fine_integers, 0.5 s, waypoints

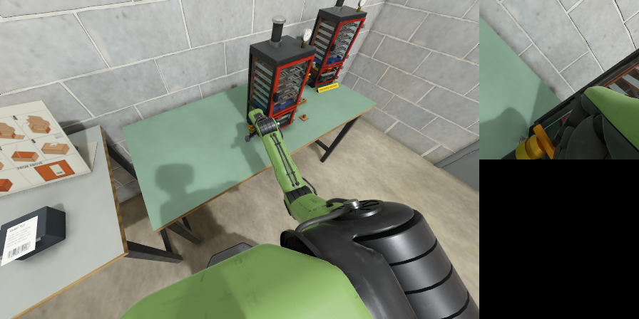R 653 -327 826, 35 -30 -89, 93 1 36, 0, tips 21 44 81, 17 51 126, 6 44 74, -10 40 66. Base. Head -22 55. Camera 118 -27 1389, 53 -21 -82, -37 -93 0
65333,-32687,82628,19307,18319,611,0,2069,4390,8052,1660,5125,12554,643,4391,7423,-995,4004,6625,0,0,0,-3776,9617

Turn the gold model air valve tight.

63093,-31223,82525,19054,18674,632,0,2064,4400,8058,1714,4809,12432,645,4391,7414,-992,4006,6726,-9,0,-3,-3780,9611
